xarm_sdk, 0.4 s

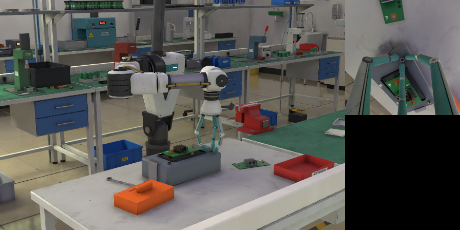R 462 -164 91, 0 0 -100, 40 -92 0, 21, tips 0 -18 199, 14 8 199, -15 7 199. Base. Camera 1605 -1598 671, -67 71 -23, 73 68 -1
arm.set_servo_cartesian([461.5, -164.1, 91.2, -179.8, 0.0, 23.5])
arm.set_gripper_position(102)
arm.move_thumb(0.0, -18.1, 199.0)
arm.move_index(14.4, 7.6, 198.9)
arm.move_middle(-14.5, 7.3, 198.6)
base.move(0.0, 0.0, 0.0)

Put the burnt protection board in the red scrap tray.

arm.set_servo_cartesian([444.0, -187.9, 134.9, -179.7, 0.0, 37.8])
arm.set_gripper_position(176)
arm.move_thumb(0.0, -28.7, 199.4)
arm.move_index(24.3, 13.9, 199.3)
arm.move_middle(-24.3, 13.7, 199.1)
base.move(0.0, 0.2, 0.0)
